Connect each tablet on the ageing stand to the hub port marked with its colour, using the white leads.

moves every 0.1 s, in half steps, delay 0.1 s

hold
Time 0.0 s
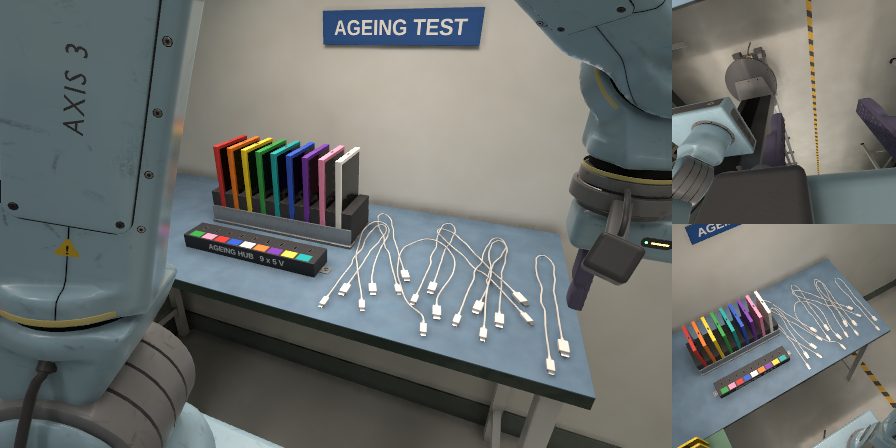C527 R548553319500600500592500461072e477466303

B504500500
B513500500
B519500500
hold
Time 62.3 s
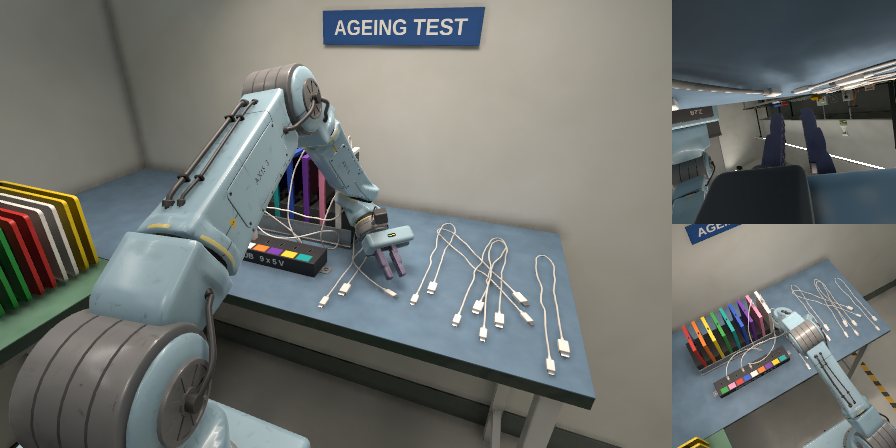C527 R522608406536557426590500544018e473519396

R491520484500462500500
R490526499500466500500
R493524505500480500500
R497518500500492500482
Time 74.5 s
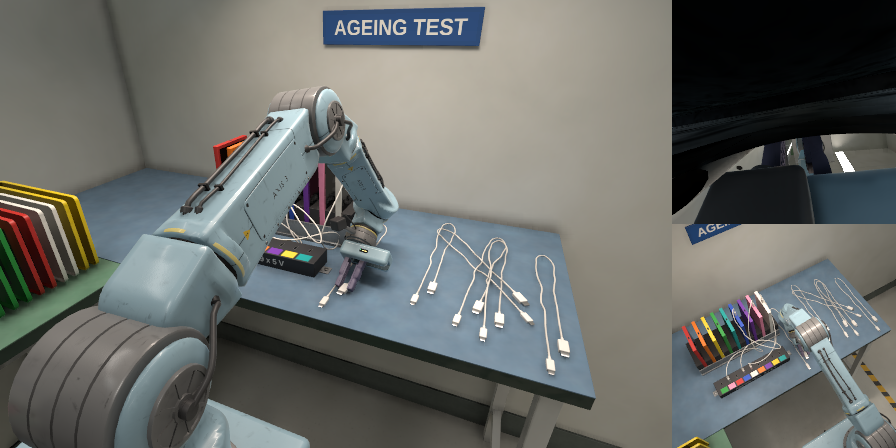C527 R496614410460557428587500451015e483529397

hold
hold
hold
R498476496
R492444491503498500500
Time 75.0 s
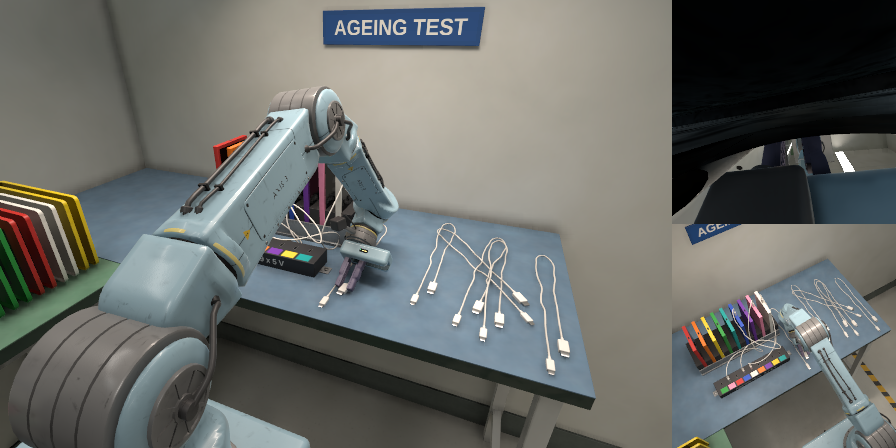C527 R496614410460557428587500451015e483528396

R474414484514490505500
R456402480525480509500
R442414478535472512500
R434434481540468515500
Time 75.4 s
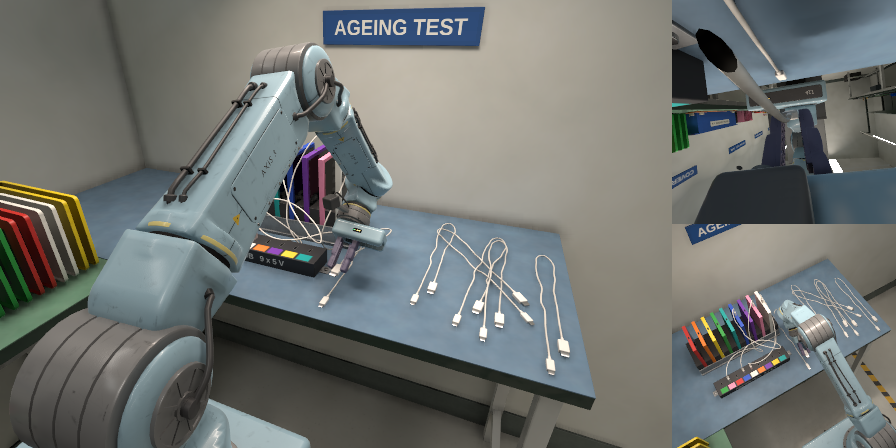C527 R489596406465565433592509461016e476505386

R431446484542466513500
R431448487542466513500
R432456495543466515500
R431466505542466516500
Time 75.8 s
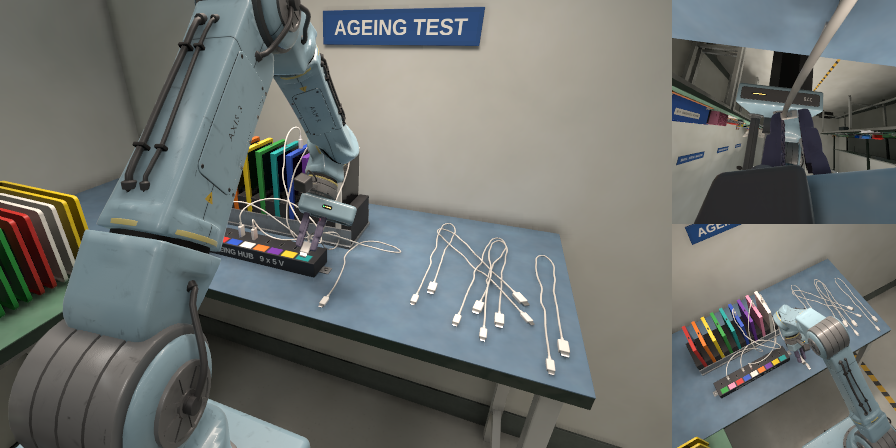C527 R474584402472581448596527491015e467486371

R426476517540466515500
R428484527542468513500
R424492540543466515500
R423500547543466515500e479486484
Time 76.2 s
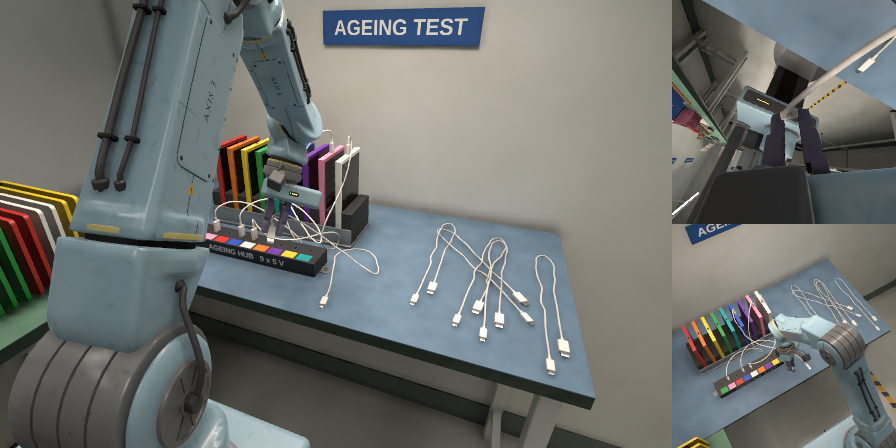C527 R458579407474591469590535526014e462479362

R422510557542468516500e484498499
R423516565542468516500
R422522575543466515500
R421528579543468515500
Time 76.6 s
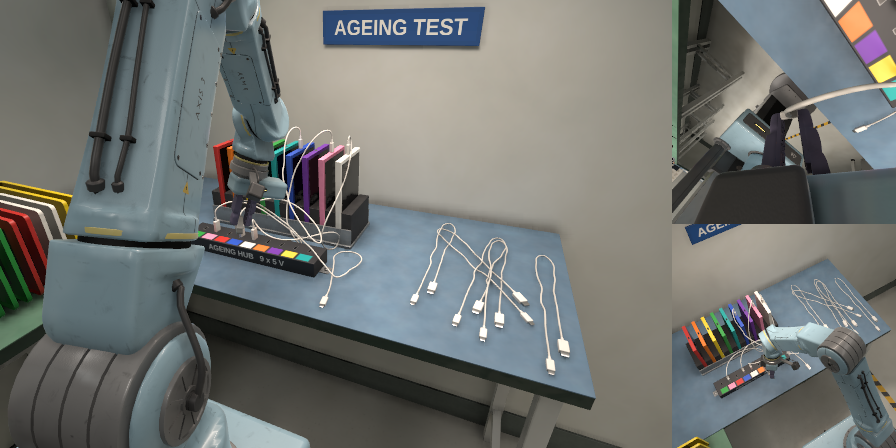C527 R441582419468594491575531558014e460480364

R421530582543468515500
R421532585543468515500
R418534585545466516500
R423536586542468516500
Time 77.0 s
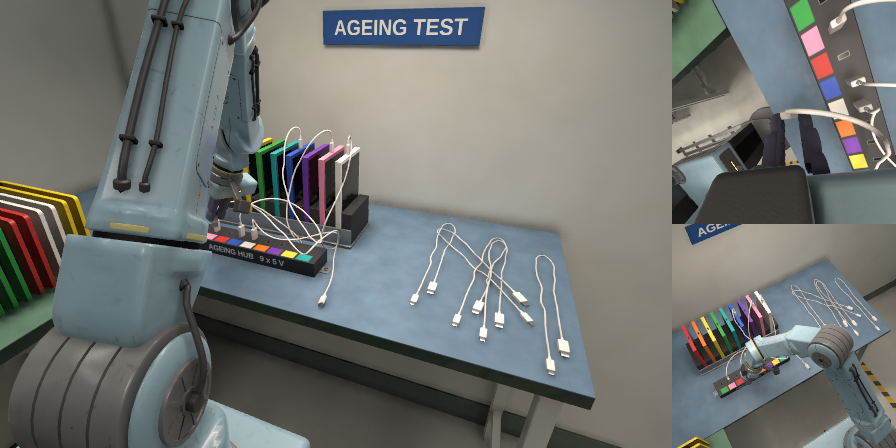C527 R423588437458590511554515583014e463489375

R444542592532476512500
R468548595523482510500
R491540573512492505500
R504528547504498501500
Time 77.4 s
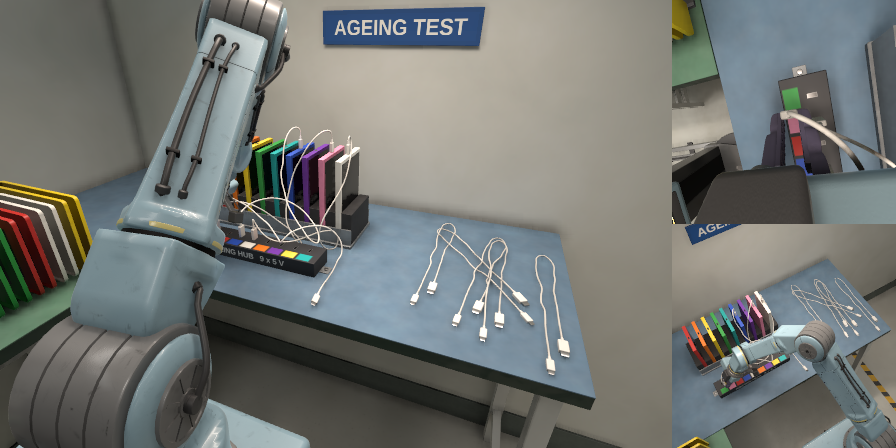C527 R413596456448583521538501592014e466504388

R505516521
hold
hold
R500500500
